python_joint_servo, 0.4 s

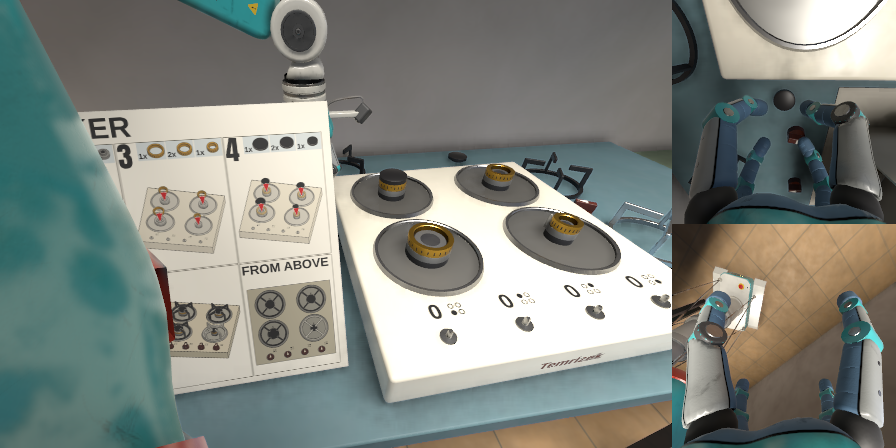R joints 91 103 -77 134 -70 86 -11, 303 -368 348, 1 1 -100, -49 -87 -1, 126, tips 0 -73 123, 72 0 123, 0 72 123, -72 0 123. L joints 40 83 -64 109 -101 66 -36, 365 440 97, -1 0 -100, 29 -96 0, 49, tips 0 31 123, 31 0 123, 0 -31 123, -31 0 123. Torso joints 533. Base. Head 52 38. Camera 129 68 340, 49 62 -61, 78 -62 0
right.servo_j([1.584, 1.801, -1.346, 2.336, -1.216, 1.498, -0.194])
right.gripper.move(0.126)
right.move_thumb(0.000, -0.073, 0.123)
right.move_index(0.072, 0.000, 0.123)
right.move_middle(0.000, 0.072, 0.123)
right.move_ring(-0.072, 0.000, 0.123)
left.servo_j([0.696, 1.447, -1.111, 1.904, -1.760, 1.156, -0.631])
left.gripper.move(0.049)
left.move_thumb(0.000, 0.031, 0.123)
left.move_index(0.031, 0.000, 0.123)
left.move_middle(0.000, -0.031, 0.123)
left.move_ring(-0.031, 0.000, 0.123)
torso.move(0.533)
base.move(0.000, 0.000, 0.000)
head.move(0.902, 0.659)

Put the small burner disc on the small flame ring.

right.servo_j([1.584, 1.803, -1.346, 2.338, -1.216, 1.498, -0.195])
left.servo_j([0.634, 1.402, -1.143, 1.869, -1.833, 1.088, -0.619])
head.move(0.900, 0.658)
